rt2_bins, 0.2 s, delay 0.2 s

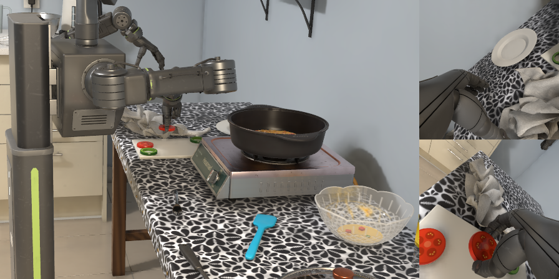R 360 200 75, -1 0 -100, 32 95 0, 45, tips 13 12 104, 20 70 105, 6 70 105, -8 34 50, -18 34 45. L 364 437 225, 0 0 -100, -100 0 0, 81, tips 13 10 103, 18 -89 104, 3 -90 105, -11 -90 102, -24 -88 86. Base. Camera -325 -1831 682, 37 88 -29, 93 -37 5

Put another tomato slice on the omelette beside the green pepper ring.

0 133 119 137 128 128 123 161 128 128 128 127 127 128 128 128 128 127 129 127 128 129 127 128 128 128 128 128 128 0 128 128 128 128 128 128 128 128 128 128 128 128 128 128 128 128 128 128
